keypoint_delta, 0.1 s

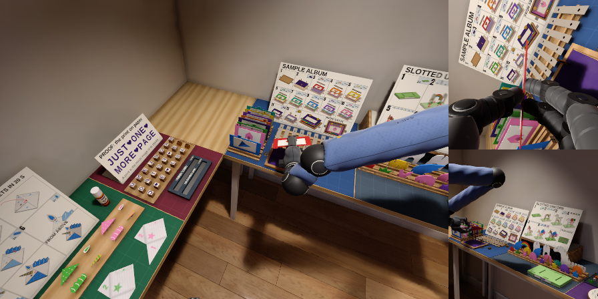R 269 646 581, 24 38 89, 18 89 -42, 0, tips 0 -11 176, 15 9 177, -15 9 177. Base. Camera 1585, 0 75 66, 100 1 0

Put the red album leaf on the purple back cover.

R487544498528468500520479504t500523488i500483492m500482492 B500500500
